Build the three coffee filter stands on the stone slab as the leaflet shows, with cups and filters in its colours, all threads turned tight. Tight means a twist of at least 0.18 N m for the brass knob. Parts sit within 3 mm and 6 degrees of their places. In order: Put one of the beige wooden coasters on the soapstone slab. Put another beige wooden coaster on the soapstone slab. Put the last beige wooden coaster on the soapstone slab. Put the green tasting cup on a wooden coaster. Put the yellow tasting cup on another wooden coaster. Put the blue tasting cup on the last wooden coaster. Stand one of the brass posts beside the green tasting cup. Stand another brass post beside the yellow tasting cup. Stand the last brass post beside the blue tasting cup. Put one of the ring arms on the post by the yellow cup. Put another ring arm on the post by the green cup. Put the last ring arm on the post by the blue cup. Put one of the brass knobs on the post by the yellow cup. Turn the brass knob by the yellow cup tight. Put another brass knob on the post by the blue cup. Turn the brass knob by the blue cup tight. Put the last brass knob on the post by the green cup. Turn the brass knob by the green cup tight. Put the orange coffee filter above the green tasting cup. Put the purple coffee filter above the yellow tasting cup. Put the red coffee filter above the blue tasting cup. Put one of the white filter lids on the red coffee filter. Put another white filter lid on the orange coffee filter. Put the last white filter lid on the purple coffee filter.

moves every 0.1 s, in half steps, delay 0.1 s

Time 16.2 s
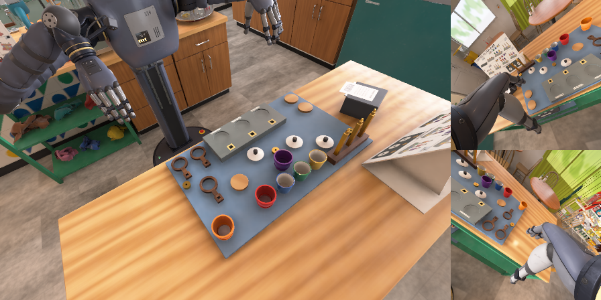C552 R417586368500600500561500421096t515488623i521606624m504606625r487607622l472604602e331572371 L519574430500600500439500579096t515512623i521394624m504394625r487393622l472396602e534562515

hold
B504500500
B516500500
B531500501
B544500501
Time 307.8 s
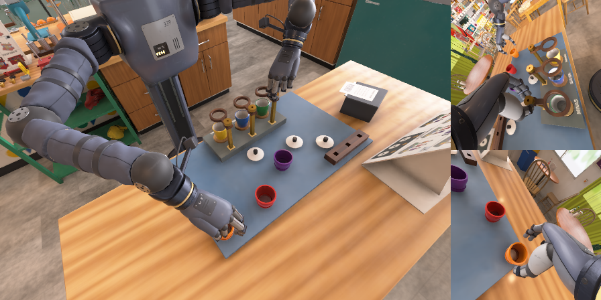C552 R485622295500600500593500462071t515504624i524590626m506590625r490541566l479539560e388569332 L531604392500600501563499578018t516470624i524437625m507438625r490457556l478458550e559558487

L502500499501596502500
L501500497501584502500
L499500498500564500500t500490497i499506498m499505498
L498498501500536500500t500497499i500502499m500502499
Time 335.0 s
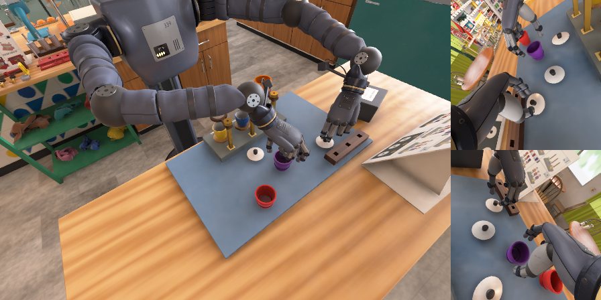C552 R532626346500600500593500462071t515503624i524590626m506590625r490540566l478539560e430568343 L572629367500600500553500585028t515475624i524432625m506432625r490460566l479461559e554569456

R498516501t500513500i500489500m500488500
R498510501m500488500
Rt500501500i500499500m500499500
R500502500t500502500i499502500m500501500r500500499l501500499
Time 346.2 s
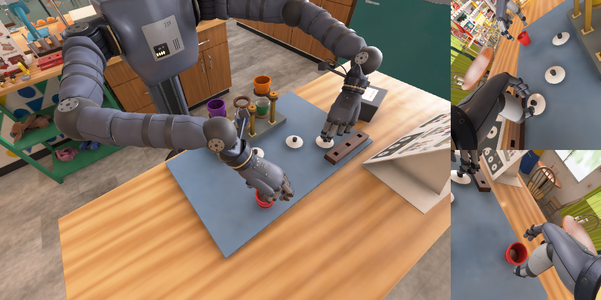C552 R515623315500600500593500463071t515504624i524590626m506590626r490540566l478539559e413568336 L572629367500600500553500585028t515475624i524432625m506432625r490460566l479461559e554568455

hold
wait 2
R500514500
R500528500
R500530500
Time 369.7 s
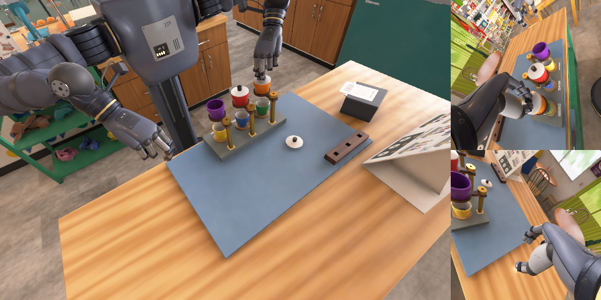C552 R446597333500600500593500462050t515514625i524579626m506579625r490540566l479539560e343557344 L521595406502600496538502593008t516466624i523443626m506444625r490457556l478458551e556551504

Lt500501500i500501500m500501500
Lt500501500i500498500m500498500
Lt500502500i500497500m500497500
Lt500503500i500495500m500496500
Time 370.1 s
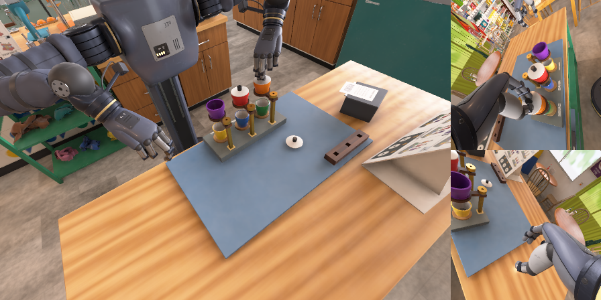C552 R446597333500600500593500462050t515514625i524579626m506579625r490540566l479539560e343557344 L521595406502600496538502593011t515468624i524442626m506443625r490457556l478458551e556551504

Lt500508500i500490500m500490500r500501502l500501501
Lt500506500m500491500r500503503l501503503
Lm500493500r500501505l500501504
Lr500501503l500501503
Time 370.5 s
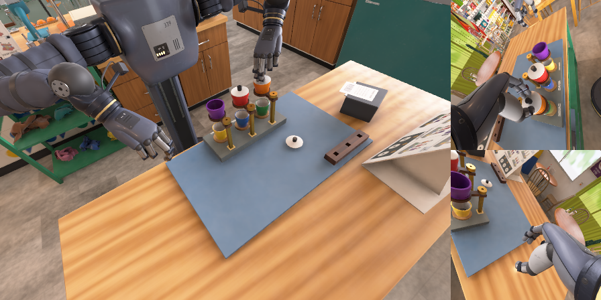C552 R446597333500600500593500462050t515514625i524579626m506579625r490540566l479539560e343557344 L521595406502600496538502593027t515475624i524433626m506433625r490459558l478460553e556551504

Lr499499505l501501506
Lr500501505
Lr500501505
hold
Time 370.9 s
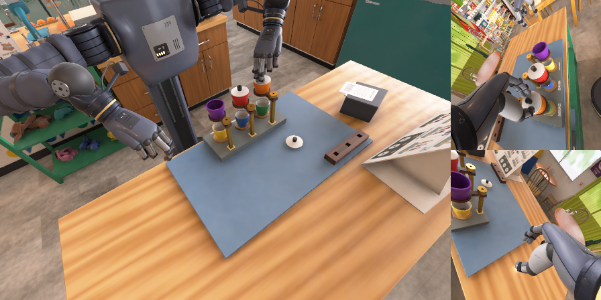C552 R446597333500600500593500462050t515514625i524579626m506579625r490540566l479539560e343557344 L521595406502600496538502593029t515475624i524432626m506432625r490459564l479461559e556551504

hold
L500486500
L500462500
L513444482500492500500
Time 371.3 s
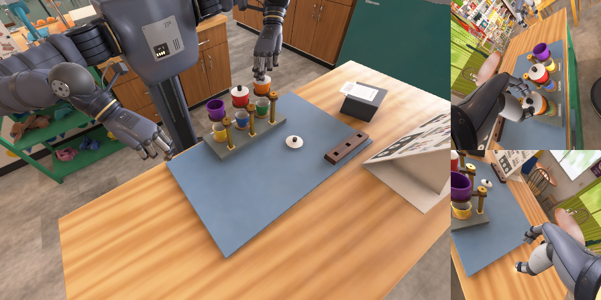C552 R446597333500600500593500462050t515514625i524579626m506579625r490540566l479539560e343557344 L521592406502600496538502593029t515475624i524432626m506432625r490460566l479461559e556550504

L531436453501480502500
L549446427501470502500e503460441
L562468410501464502500e502462430
L566498406501462502500e502474426
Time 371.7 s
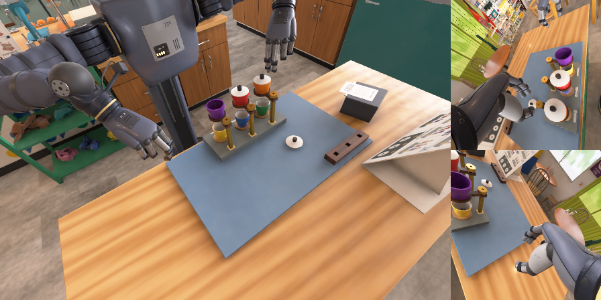C552 R446597333500600500593500462050t515514625i524579626m506579625r490540566l479539560e343557344 L529580394502600497522502598029t515475624i524432626m506432625r490460566l479461559e556544497

L564526409504462503500
L555556423503468501500
L544586439500474500500
L531606457500480500500e504528461
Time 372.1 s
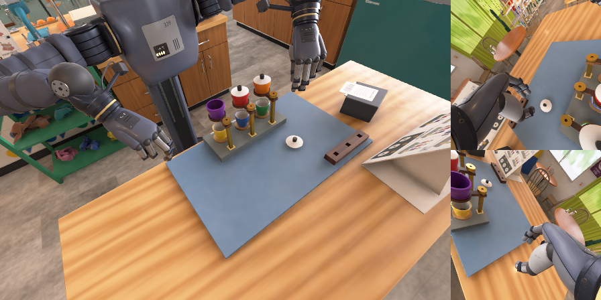C552 R446597333500600500593500462050t515514625i524579626m506579625r490540566l479539560e343557344 L542588376500600500496500600029t515475624i524432626m506432625r490460566l479461559e557541480

L521616472499488498500e504534470
L512616484499494498500e504542475
L509612491500496500500e504542482
L506596494498496501500
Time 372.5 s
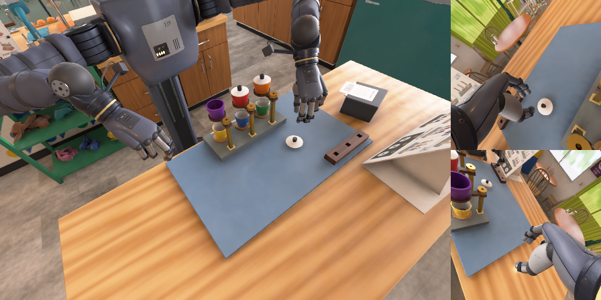C552 R446597333500600500593500462050t515514625i524579626m506579625r490540566l479539560e343557344 L546612370500600501488499599029t515475624i524432626m506432625r490460566l479461559e558549473

L503576496
L500554500
L498534501499500498500
L500518500
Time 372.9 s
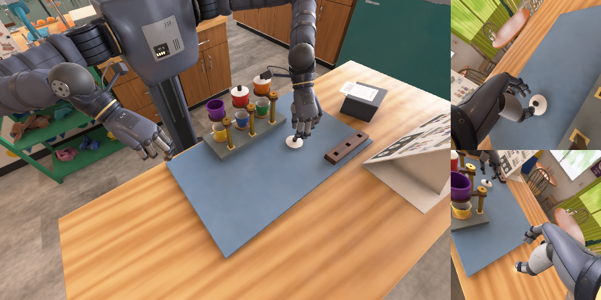C552 R446597333500600500593500462050t515514625i524579626m506579625r490540566l479539560e343557344 L547627369500600500486500599029t515475624i524432626m506432625r490460566l479461559e558556470

L500510500
hold
hold
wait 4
L500514500
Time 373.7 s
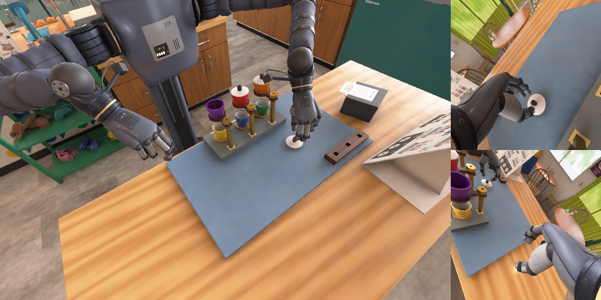C552 R446597333500600500593500462050t515514625i524579626m506579625r490540566l479539560e343557344 L547629369500600500486500599029t515475624i524432626m506432625r490460566l479461559e558557469

L500530500
L500532500
L500524500t500496500i500505500m500504500
L500514500t500495500i500506500m500505500
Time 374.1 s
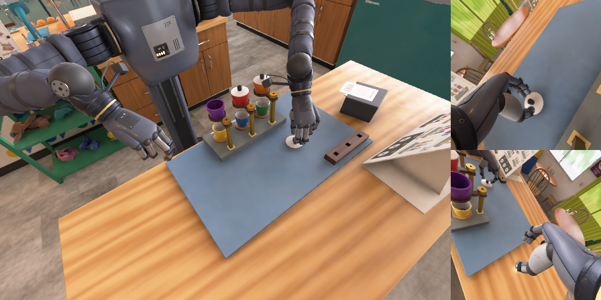C552 R446597333500600500593500462050t515514625i524579626m506579625r490540566l479539560e343557344 L547634369500600500486500599029t515475624i524432626m506432625r490460566l479461559e558560468

L498510501t500495500i500506500m500505500
Lt500496500i500506500m500505500
Lt500496500i500506500m500505500
Lt500496500i500506500m500505500
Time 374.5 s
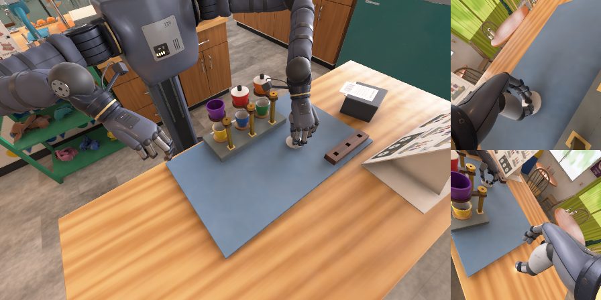C552 R446597333500600500593500462050t515514625i524579626m506579625r490540566l479539560e343557344 L547636369500600500486500599015t515469624i524440626m506438625r490460566l479461559e558561468

Lt500496500i500507500m500505500
Lt499500500i500507500m500505500
Li500502499m500506500
Lt500494498i499504498m500502498
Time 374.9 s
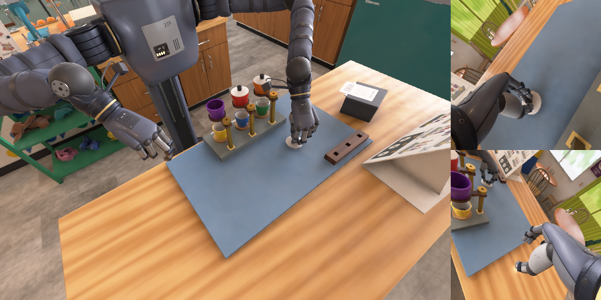C552 R446597333500600500593500462050t515514625i524579626m506579625r490540566l479539560e343557344 L547636369500600500486500599009t515468625i525445627m506444626r490460566l479461559e558561468

Lt501488497i499503498m500502498r500500498l500499498
Lt502486496i499504498r500500497l501500497
Lt501490497l501500497
L500496500m500504498r500500497l501500497
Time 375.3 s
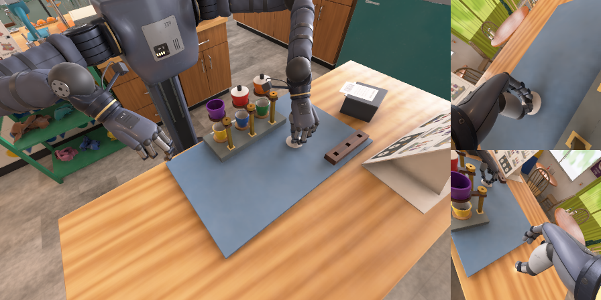C552 R446597333500600500593500462050t515514625i524579626m506579625r490540566l479539560e343557344 L547636369500600500486500599007t515467624i524446626m506443625r490460564l479461558e558561468

Re500500500 L500478500t501492498r500500497e500482500
L500454500l500500498
L496426500r500500497l500500498
L494406501
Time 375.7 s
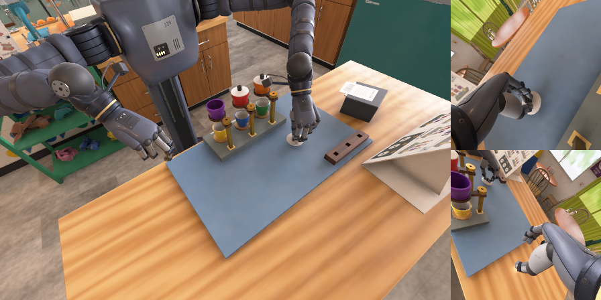C552 R446597333500600500593500462050t515514625i524579626m506579625r490540566l479539560e343557344 L547631369500600500486501599007t515466624i525445625m507443625r490460561l479461555e558558469

L491394500
L486394503t502491497r500499498l500499498e495448512
L475394505t502490497
L463398504i498505498m499505498
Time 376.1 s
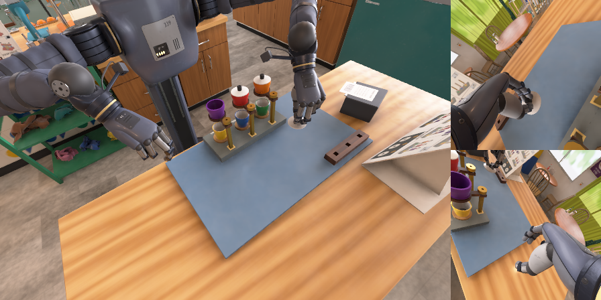C552 R446597333500600500593500462050t515514625i524579626m506579625r490540566l479539560e343557344 L545609370500600499486501599007t515466624i525445625m507443625r490460559l479460553e557549472

L442414507500500500500t501489497i498506498r499499499l500499499
L423434511499500498500t501488497i498507498
L407462513e489462488
L396486515r500499499l500499500
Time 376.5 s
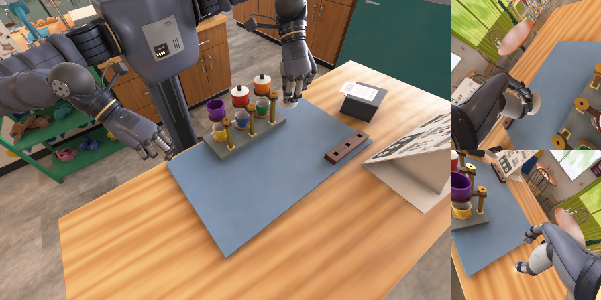C552 R446597333500600500593500462050t515514625i524579626m506579625r490540566l479539560e343557344 L533590371501600499486501599007t516466624i524445626m506443625r490459557l478459551e556540472

L391496515499500498500m500506497
L392498517
L394498516499500498500
L396498515e471468445
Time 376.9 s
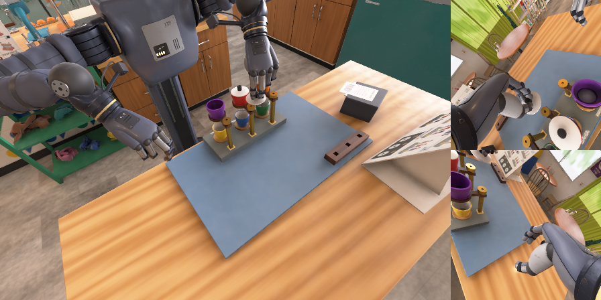C552 R446597333500600500593500462050t515514625i524579626m506579625r490540566l479539560e343557344 L510588374502600498486502599006t516466624i524445626m506443625r490458556l478458551e553534465

L402502514e469468444
L411506513500500500500
L431508511
L451510507498502501500
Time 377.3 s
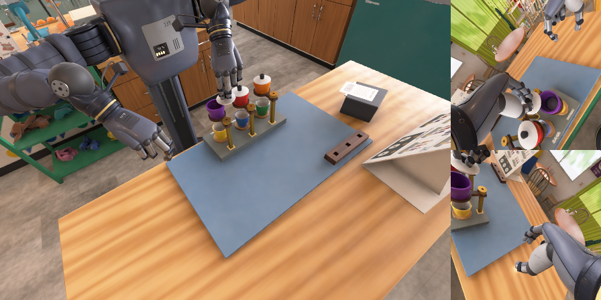C552 R446597333500600500593500462050t515514625i524579626m506579625r490540566l479539560e343557344 L488589377504600498486503599006t516466624i524445626m506444625r490458556l478458551e546528453

L472512504
L488510502500500500500
L497506502
L498504501
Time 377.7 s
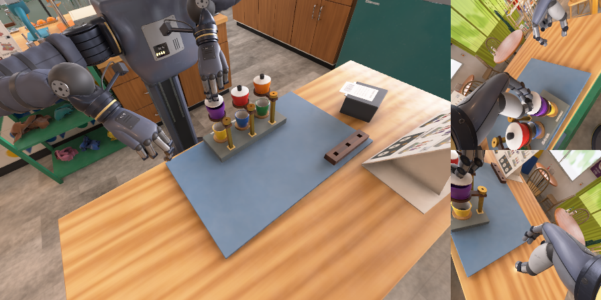C552 R446597333500600500593500462050t515514625i524579626m506579625r490540566l479539560e343557344 L481591378503600497486504599006t516466624i524445626m506444625r490458556l478458551e543527447

hold
hold
hold
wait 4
L504506503495500503500
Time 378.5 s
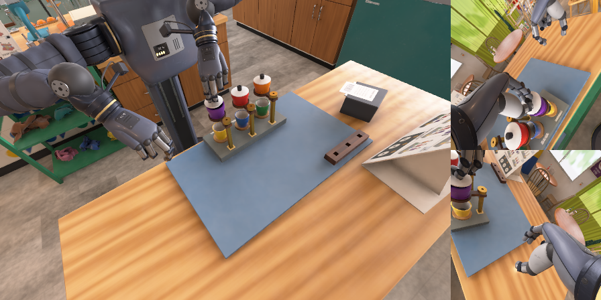C552 R446597333500600500593500462050t515514625i524579626m506579625r490540566l479539560e343557344 L481592378504600497486503599006t516466624i524445626m506444625r490458556l478458551e543527447

L506514503491500505500
L505514504494500506500
L502510503
L500506500
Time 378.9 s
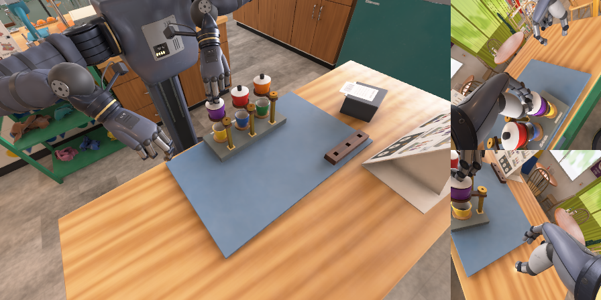C552 R446597333500600500593500462050t515514625i524579626m506579625r490540566l479539560e343557344 L482594379500600493486507599006t516466624i524445626m506444625r490458556l478458551e546531449

hold
hold
hold
hold
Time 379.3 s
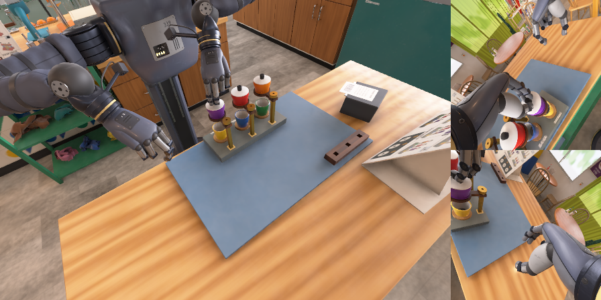C552 R446597333500600500593500462050t515514625i524579626m506579625r490540566l479539560e343557344 L482595378500600493486507599006t516466624i524445626m506444625r490458556l478458551e546531449

Lt500494498i499503499m500502499
Lt501500500i500501500m500501500
Lt500502500i500498500m500499500
Lt500503500i500497500m500497500
